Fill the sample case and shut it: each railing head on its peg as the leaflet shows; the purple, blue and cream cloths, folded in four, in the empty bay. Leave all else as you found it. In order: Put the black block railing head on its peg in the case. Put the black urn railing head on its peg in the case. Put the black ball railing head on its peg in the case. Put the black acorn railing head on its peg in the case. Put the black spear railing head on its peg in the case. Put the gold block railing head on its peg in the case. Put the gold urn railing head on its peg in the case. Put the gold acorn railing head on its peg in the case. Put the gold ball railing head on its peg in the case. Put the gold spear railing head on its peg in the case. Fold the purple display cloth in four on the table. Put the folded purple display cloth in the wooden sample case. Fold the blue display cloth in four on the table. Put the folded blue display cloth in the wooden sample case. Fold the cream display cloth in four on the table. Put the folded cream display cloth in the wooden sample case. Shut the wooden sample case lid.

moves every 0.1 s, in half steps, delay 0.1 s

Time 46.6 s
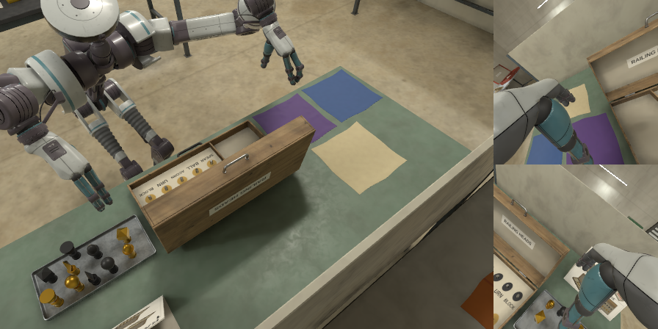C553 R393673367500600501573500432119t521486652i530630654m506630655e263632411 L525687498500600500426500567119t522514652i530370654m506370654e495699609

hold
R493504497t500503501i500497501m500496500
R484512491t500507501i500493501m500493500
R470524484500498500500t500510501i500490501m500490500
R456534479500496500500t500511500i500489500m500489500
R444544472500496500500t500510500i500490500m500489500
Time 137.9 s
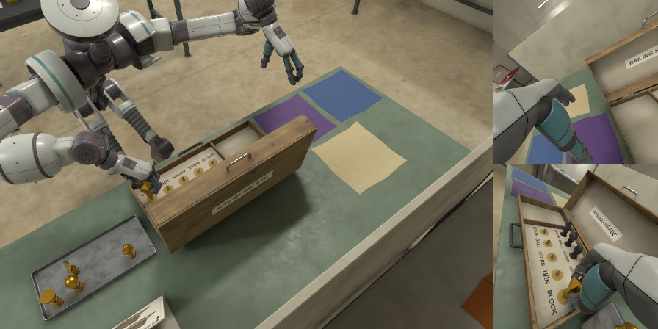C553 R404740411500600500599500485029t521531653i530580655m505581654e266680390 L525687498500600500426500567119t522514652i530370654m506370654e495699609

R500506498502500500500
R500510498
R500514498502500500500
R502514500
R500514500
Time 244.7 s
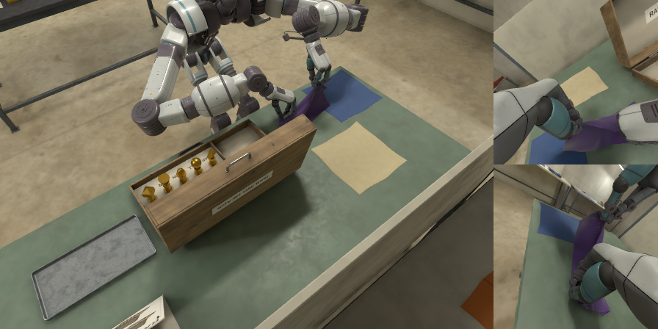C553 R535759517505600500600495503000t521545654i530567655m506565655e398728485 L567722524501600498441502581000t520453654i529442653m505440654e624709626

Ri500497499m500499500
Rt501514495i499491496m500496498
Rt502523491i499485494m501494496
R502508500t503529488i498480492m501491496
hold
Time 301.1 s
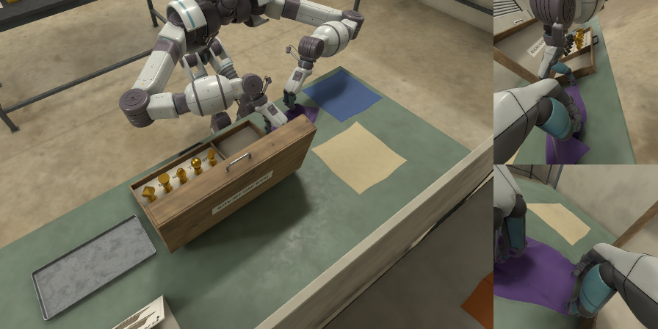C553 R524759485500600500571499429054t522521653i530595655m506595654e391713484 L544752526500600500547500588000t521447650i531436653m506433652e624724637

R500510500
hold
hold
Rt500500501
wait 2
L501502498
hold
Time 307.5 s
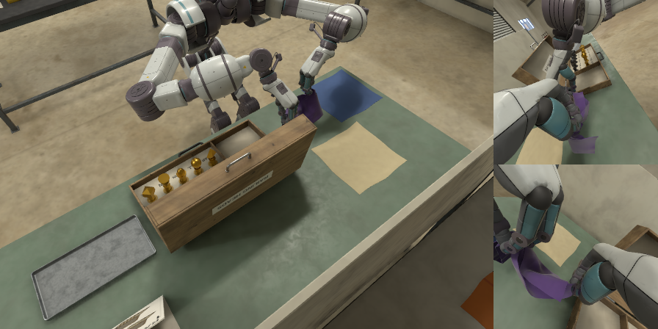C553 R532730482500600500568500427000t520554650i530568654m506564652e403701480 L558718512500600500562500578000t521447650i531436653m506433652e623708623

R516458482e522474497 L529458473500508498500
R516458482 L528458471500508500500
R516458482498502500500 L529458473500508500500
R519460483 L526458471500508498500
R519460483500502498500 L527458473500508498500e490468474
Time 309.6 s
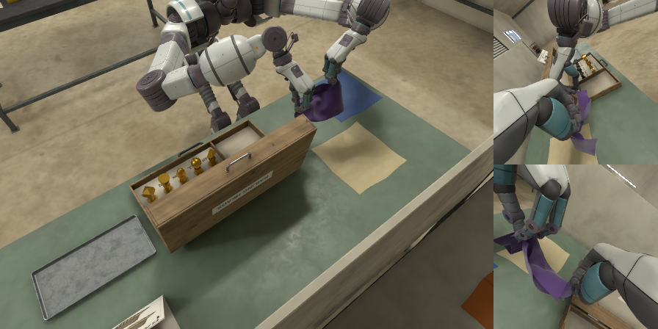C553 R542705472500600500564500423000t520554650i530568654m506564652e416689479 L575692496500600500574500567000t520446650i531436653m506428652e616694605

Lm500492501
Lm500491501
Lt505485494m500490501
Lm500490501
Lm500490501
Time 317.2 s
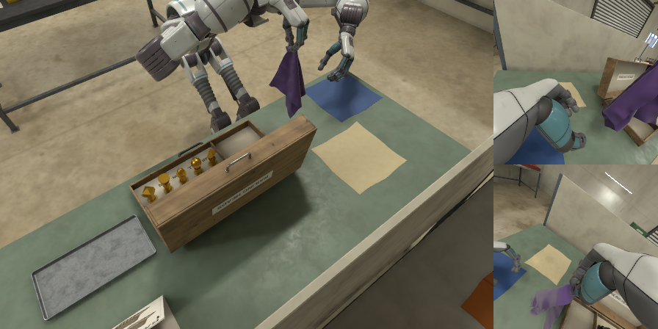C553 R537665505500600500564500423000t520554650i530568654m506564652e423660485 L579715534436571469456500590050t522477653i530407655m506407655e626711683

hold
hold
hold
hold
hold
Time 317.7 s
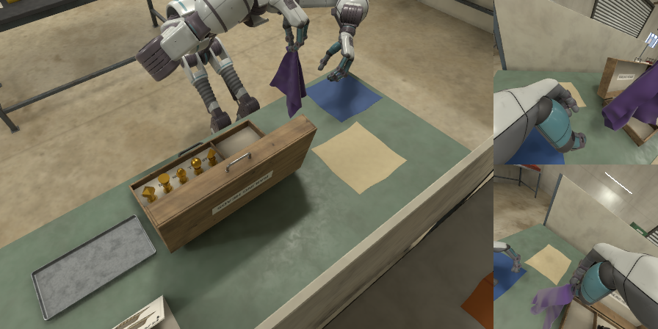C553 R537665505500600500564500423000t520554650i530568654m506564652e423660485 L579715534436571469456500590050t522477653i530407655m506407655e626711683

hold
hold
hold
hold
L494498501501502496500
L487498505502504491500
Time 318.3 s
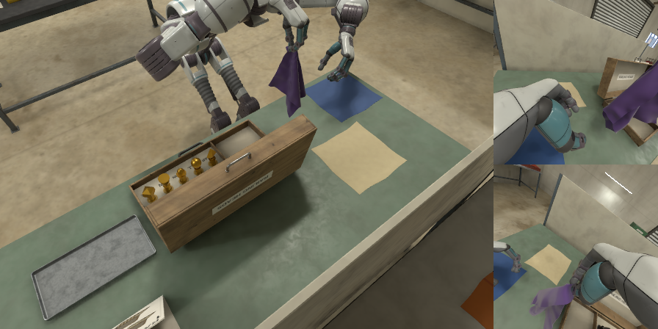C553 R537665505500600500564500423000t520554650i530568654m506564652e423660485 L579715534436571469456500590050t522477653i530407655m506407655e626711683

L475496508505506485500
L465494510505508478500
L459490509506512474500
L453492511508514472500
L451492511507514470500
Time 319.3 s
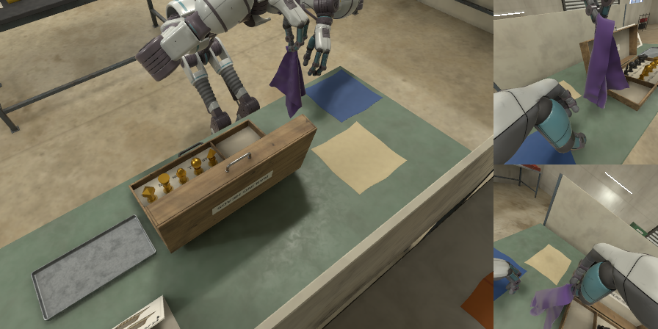C553 R537665505500600500564500423000t520554650i530568654m506564652e423660485 L560713540469594488475504597050t522477653i530407655m506407655e629704664

L450494514509514469500
L449494512509512469500
L449494510507512470500
L448494508505514470500
L448496504505514468500
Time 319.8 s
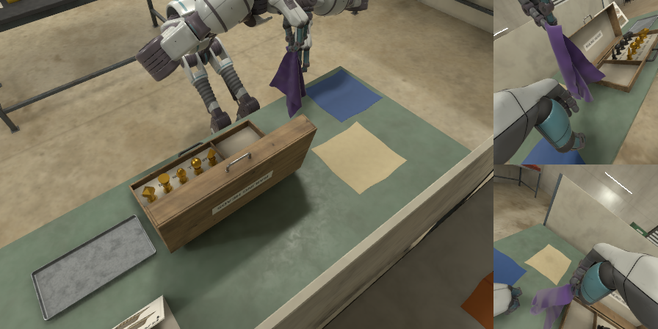C553 R537665505500600500564500423000t520554650i530568654m506564652e423660485 L548712544497600497487503599050t522477653i530407655m506407655e628695645

L447498500503512469500
L443500495503512469500
L444500490501512469500e464446408
L444500488499512467500
L443500486499512467500
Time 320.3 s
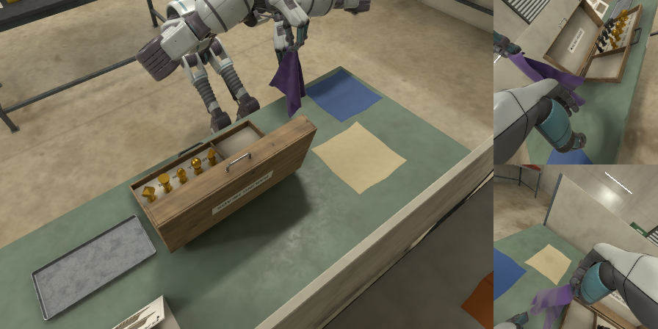C553 R537665505500600500564500423000t520554650i530568654m506564652e423660485 L535711543526597499500502600050t522477653i530407655m506407655e622683621

L443502486499512467500e448430416
L445504484499512467500e438410426
L445502482497512470500e432400438
L444504478497512470500e422406436
L447502465497510470500e414424430
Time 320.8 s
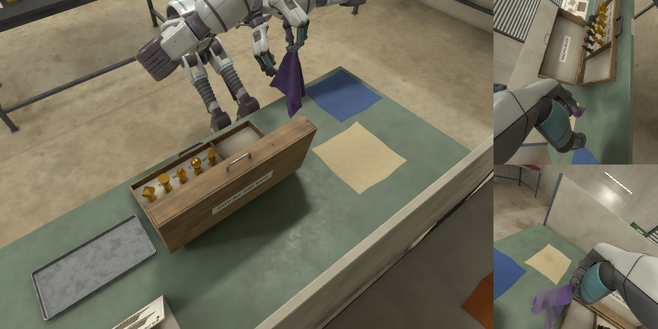C553 R537665505500600500564500423000t520554650i530568654m506564652e423660485 L521711539553585493511501599050t522477653i530407655m506407655e606663599

L450504452498508472500e415452425
L459504438497506476500e425474433
L470504431498504482500e436484447
L477504438497502486500
L481500447496502491500
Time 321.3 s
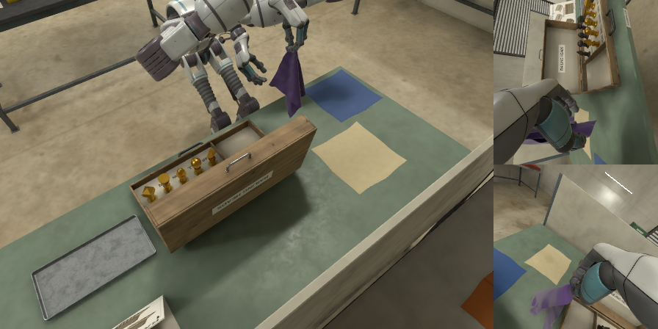C553 R537665505500600500564500423000t520554650i530568654m506564652e423660485 L510711525571569488517499599050t522477653i530407655m506407655e585650581

L487500462497502495500
L494500475499500496500
L497500486
hold
L500500500
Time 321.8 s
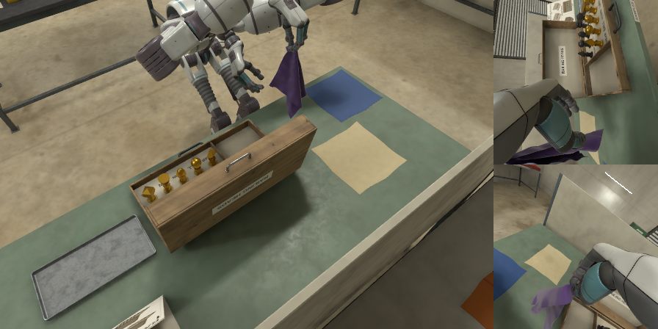C553 R537665505500600500564500423000t520554650i530568654m506564652e423660485 L507711515576564487517499599050t522477653i530407655m506407655e579649575

hold
hold
L506500499t500499500i500502500m500502500
L512500497t500496500i500505500m500505500
L520500497
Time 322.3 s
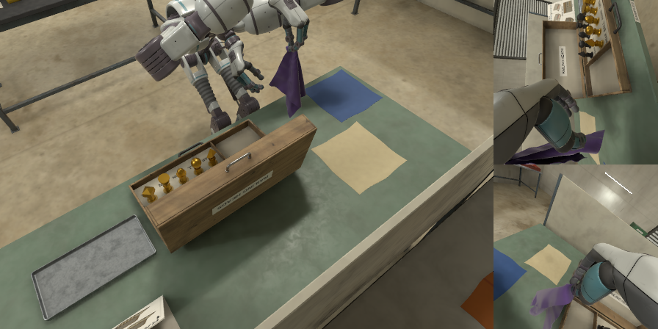C553 R537665505500600500564500423000t520554650i530568654m506564652e423660485 L507711515575564487517500599050t522477653i530407655m506407655e579649576

L526500498t500500501i500501500m500501500
L532500497t500494499i500504499m500502499
L536500496t499500500i500501500m500501500
L537500493t500498500m500501500e531500528
L537500493t500494500i500504500m500502500e527500527
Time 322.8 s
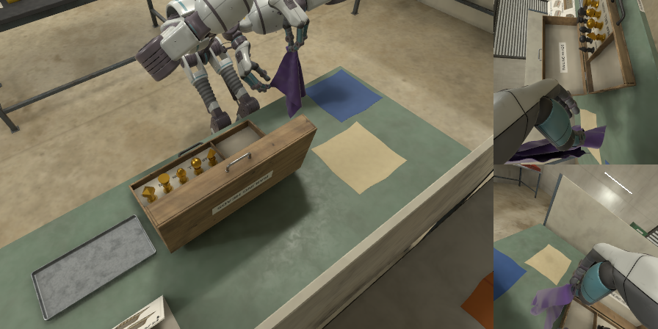C553 R537665505500600500564500423000t520554650i530568654m506564652e423660485 L515711514575564487517500599039t522472653i530413654m506412654e585651580

L534500496t500499500i500499500m500499500e526502525
L528500498m500499500
L520500497t500503500
L512500497
L506500499
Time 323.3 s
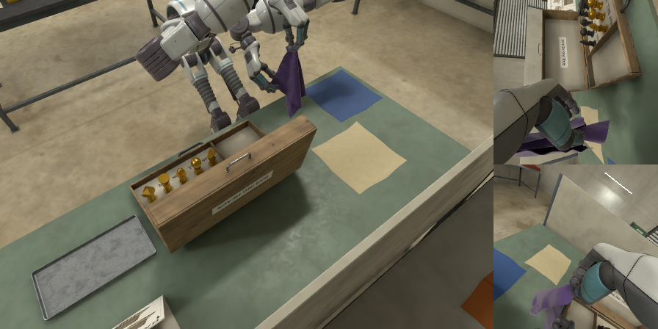C553 R537665505500600500564500423000t520554650i530568654m506564652e423660485 L523711513575565487517500599040t521471653i530412655m506412654e591651586

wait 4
Lt500499500i500502500m500501500
Lt500495500i500505500m500505500
hold
Li500505500m500505500
Lt500497500i500505500m500505500
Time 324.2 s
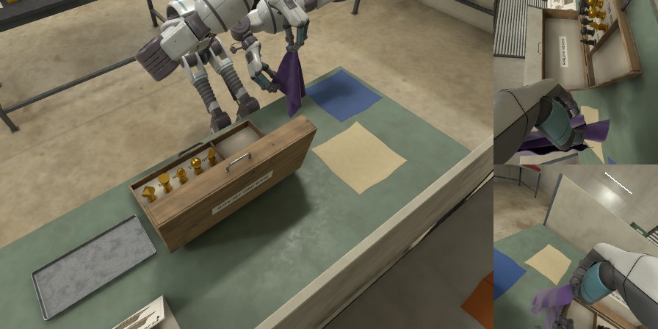C553 R537665505500600500564500423000t520554650i530568654m506564652e423660485 L524711513575564487517500599033t522469653i530415655m506415654e592651587

Lt500497500i500505500m500505500
Lt500497500i500505500m500505500
Lt500497500i500505500m500505500
Lt500496500i500505500m500505500
Li500505500m500505500
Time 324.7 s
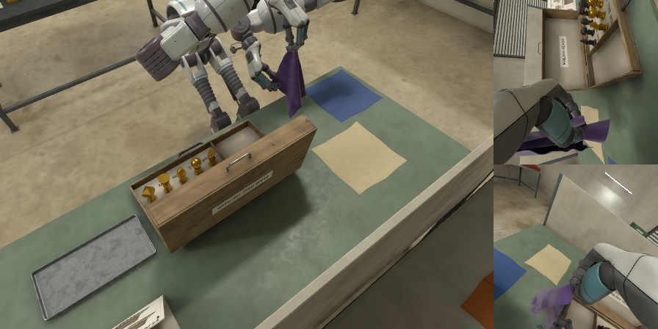C553 R537665505500600500564500423000t520554650i530568654m506564652e423660485 L524711513575564487517500599022t522465653i530423655m506423654e592651587

Lt500496500i500505500m500505500
Lt500496500i500506500m500505500
Lt499496500i500506500m500505500
Lt499496500i500506500m500505500
Lt500496500i500505500m500505500
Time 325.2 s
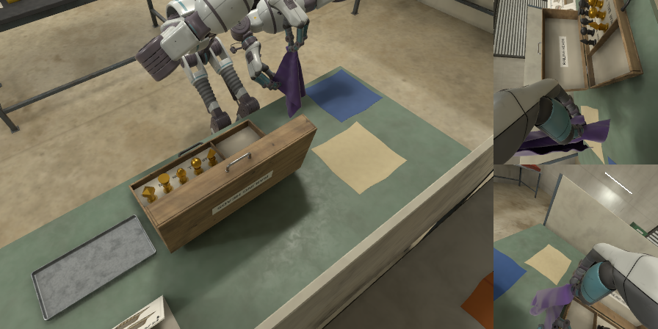C553 R537665505500600500564500423000t520554650i530568654m506564652e423660485 L524711513575564487517500599008t522459653i530431655m506430655e592651587

Lt500496500m500504500
Lt500496500i500503499m500504500
Lt500496500i500505499m500505500
Lt500495500
Lt500494500
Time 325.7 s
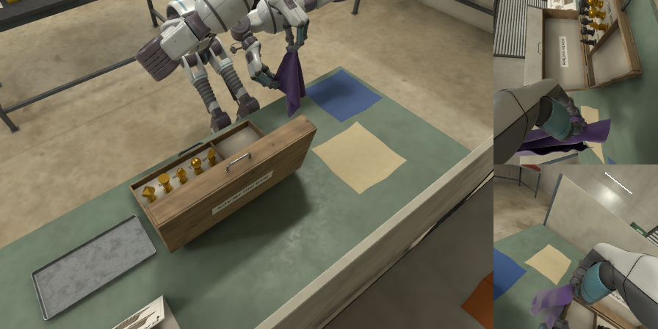C553 R537665505500600500564500423000t520554650i530568654m506564652e423660485 L524711513575564487517500599000t521455653i530435655m506437655e592651587

Lt500496499
Lt501486496i499510497m501504498
Lt502477491i498517493m501508496
Lt503470488i498521491m501509495
hold
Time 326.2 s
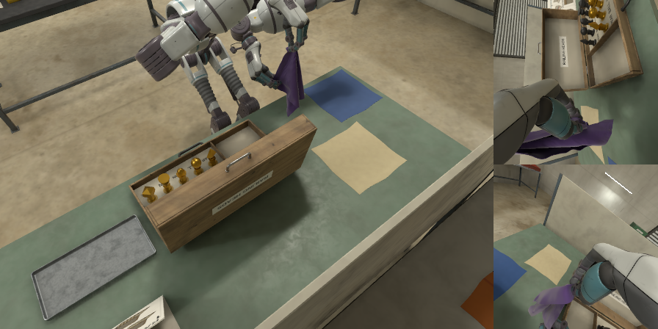C553 R537665505500600500564500423000t520554650i530568654m506564652e423660485 L524711513575564487517500599000t521454654i530436655m506440654e592651587

hold
hold
hold
hold
hold
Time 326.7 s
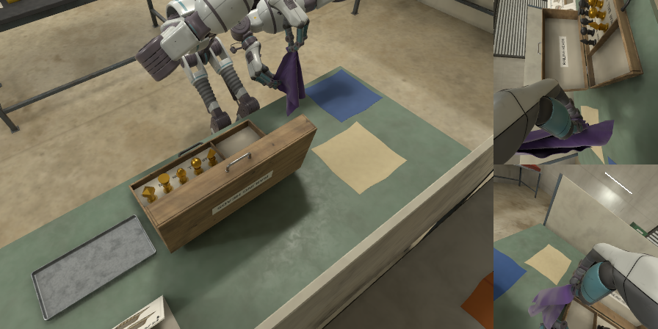C553 R537665505500600500564500423000t520554650i530568654m506564652e423660485 L524711513575564487517500599000t521453654i531436655m506441654e592651587

hold
hold
hold
R500500498 L497496503500502502500
R499504494 L493492506501504506500
R498506490 L492488508503504512500
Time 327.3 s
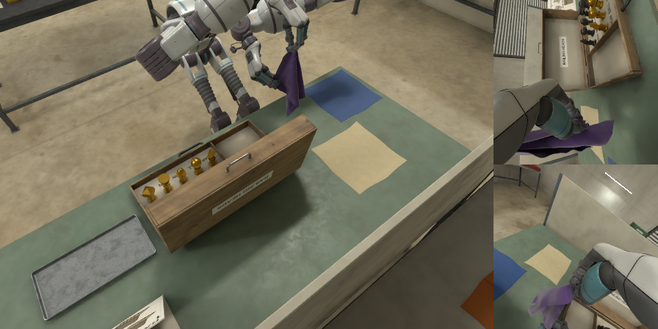C553 R537665505500600500564500423000t520554650i530568654m506564652e423660485 L524711513575565487518500598000t521453654i531436655m506441654e592651587

R497508488 L490484509504504516500
R496512484 L486480511504506518500
R494514483 L485478516506506519500
R494516481 L485476516507508521500
R493516479 L485474514505508521500e522508526
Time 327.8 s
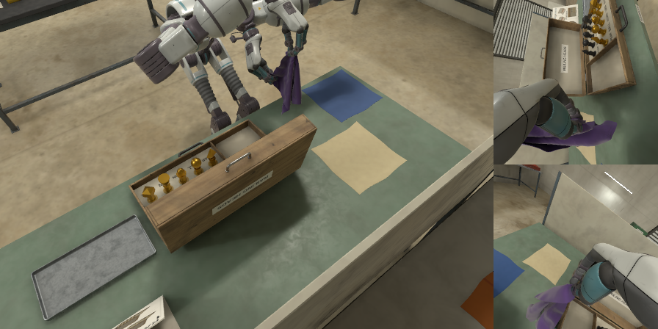C553 R536667501500600500564500423000t520554650i530568654m506564652e421663484 L520707516564575486523499597000t522453654i531436655m506441654e597653592

R495518479 L483476514505508521500e520506524
R495518479 L483476514507506521500
R495520479 L485476514507508521500
R495520479500498500500 L486478511507508521500
R496522482 L488478509507508521500
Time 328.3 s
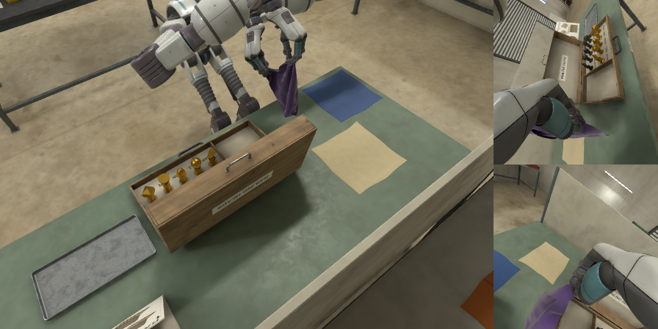C553 R534672495500600500564500423000t520554650i530568654m506564652e418667483 L514701520548587486530499595000t522453654i531436655m506441654e602656598

R494522485 L489476507506508519500
R494524485 L489476507508510519500
R496524482500498500500 L487478505508510519500
R496524482e485510499 L488478503508510519500
R494522485500498500500 L490478502508510519500
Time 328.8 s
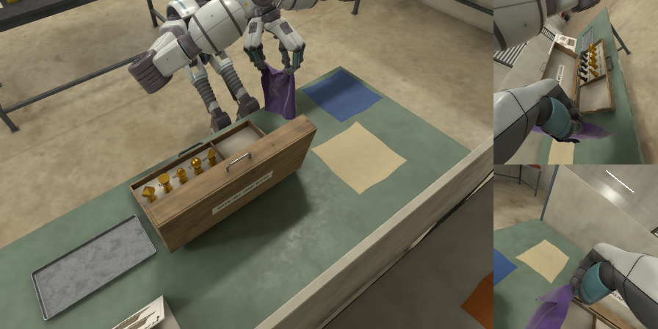C553 R533678491500600500565500424000t520554650i530568654m506564652e414671482 L510695522530595488538499592000t522453654i531436655m506441654e607661601

R495520489 L492478502508510519500
R498520490500498500500 L490478500508512519500
R498516490 L492482500508510517500
R498514490 L494486499508508515500e508510506
R499510494 L496488501505506511500e505508505
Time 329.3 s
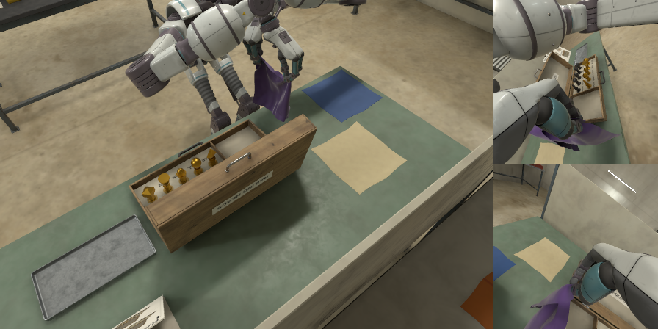C553 R532684487500600500567500425000t520554650i530568654m506564652e411675481 L507689523513599493548500588000t522453654i531436655m506441654e609667602

R499506496 L496492501503504505500
L498496500
L500500500500500502500
L500500500
R500500502
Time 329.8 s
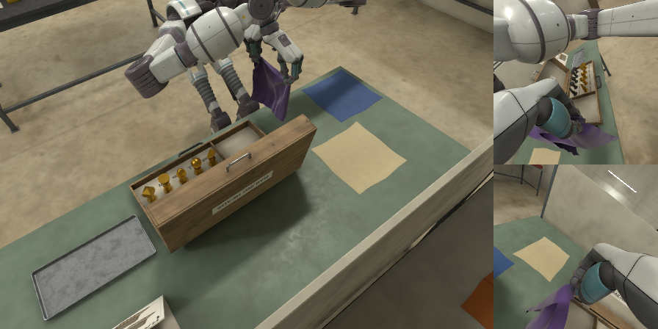C553 R532685486500600500567500425000t520554650i530568654m506564652e410675481 L506688523508600496550500586000t521453654i531436655m506441654e610668602

hold
hold
hold
hold
hold
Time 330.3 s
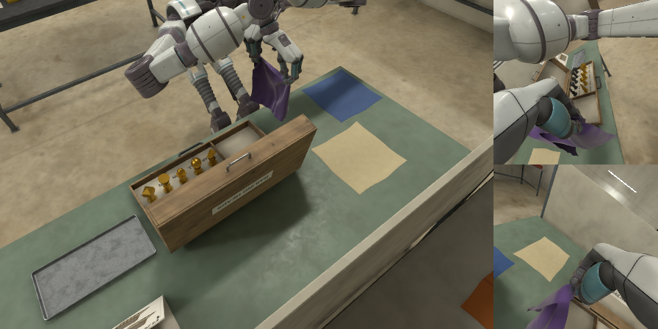C553 R532685487500600500567500425000t520554650i530568654m506564652e410675481 L506688523507600495550500586000t521453654i531436655m506441654e610668602

hold
hold
hold
hold
R509500504 L509500504
R521502510 L521500512
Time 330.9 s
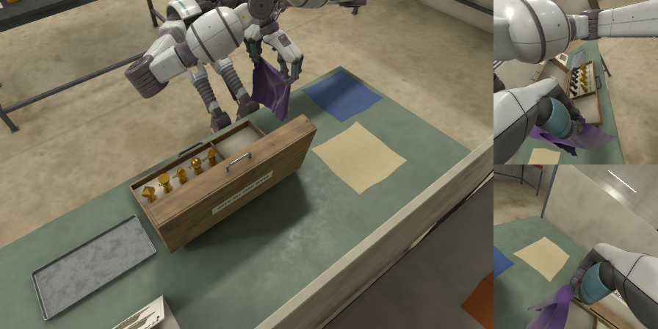C553 R532685487500600500567500425000t520554650i530568654m506564652e410675481 L506688523507600496550500586000t521453654i531436655m506441654e610668602

R535504519 L535500519
R547504526 L547502524500498502500
R556504530e555488499 L556502530
R561504533e560482502 L562500535
R563502535 L563500535502500500500e532514567
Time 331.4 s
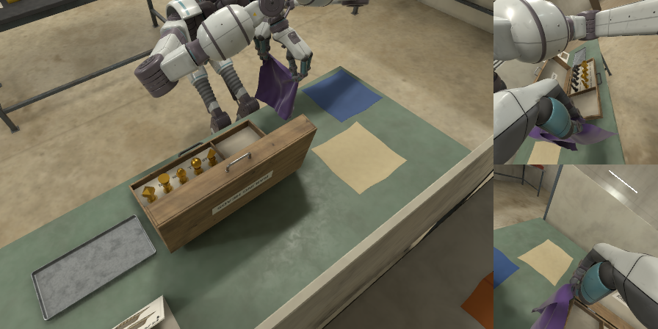C553 R542686492500600500567500425000t520554650i530568654m506564652e420674481 L515688528507600496549501587000t521453654i531436655m506441654e616672612

R566502536 L563502535502498501500
R565504534 L565500534
R565508534 L565502534
R565504534 L565500534
R564504536e538498504 L565502534502498501500e518516570
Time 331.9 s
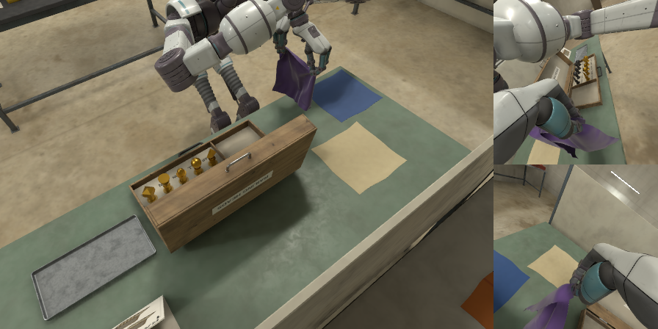C553 R559687501500600500566500425000t520554650i530568654m506564652e439670483 L533688538506600496549501587000t521453654i531436655m506441654e623678630

R563502535e561490515 L566502536
R563504535e568494517 L563502535
R563514533e561498517 L561510531502498500500
R553526527 L553522527
R525544511 L525544511
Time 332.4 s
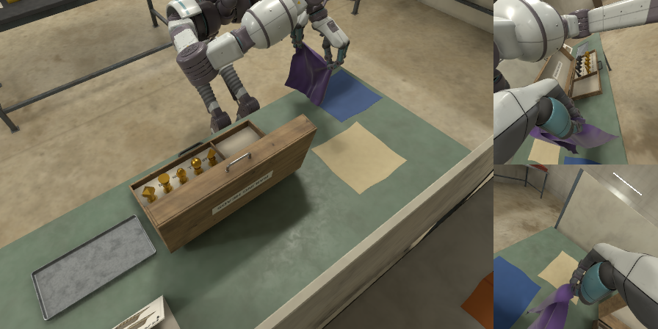C553 R576689511500600500566500425000t520554650i530568654m506564652e456668487 L550689547505600497547500588000t521453654i531436655m506441654e628683649

R495560495 L494558493e505524511
R470564478 L470564478e501516487
R461560472 L461560472
R460554470 L459554473
R461556472 L459554475
